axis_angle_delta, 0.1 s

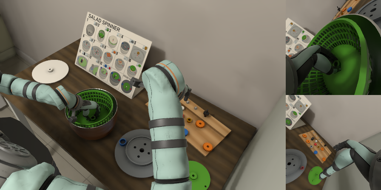R 455 -329 358, 0 0 -100, 100 0 0, 81, tips 13 -10 103, 18 89 104, 3 90 105. L 407 16 51, 1 -4 -100, -97 23 -2, 17, tips 12 -22 105, 18 -51 105, 4 -52 105. Base. Camera 53 -532 878, 53 42 -74, 64 -76 3

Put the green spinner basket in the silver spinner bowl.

right position: 0.0 0.0 0.0; rotation: -0.63 -0.77 -0.04 0.1
left position: 0.0 0.0 -0.4; rotation: -0.97 0.07 0.22 0.1; gripper: 0.2; thumb: 0.1 -1.4 -0.3; index: -0.1 1.0 -0.4; middle: 0.0 0.4 -0.2
